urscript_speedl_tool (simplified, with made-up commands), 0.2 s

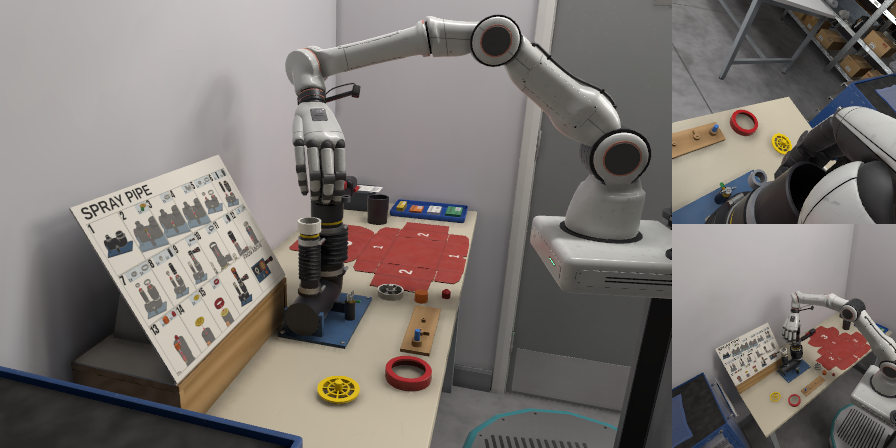R -13 302 1138, 1 100 2, 21 1 -98, 63, tips 22 26 177, 30 110 179, 6 110 178, -17 105 173, -39 107 155. Base. Camera 586, 0 32 95, 100 -1 0

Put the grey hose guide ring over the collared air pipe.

speedl(in_tool([0.000, 0.000, 0.003, 0.00, 0.00, 0.00]), a=5)
rq_move(164)
set_thumb([0.000, 0.000, 0.000])
set_index([0.000, 0.000, 0.000])
set_middle([0.000, 0.000, 0.000])
set_ring([0.000, 0.000, 0.000])
set_little([0.000, 0.000, 0.000])
set_base([0.000, 0.000, 0.00])
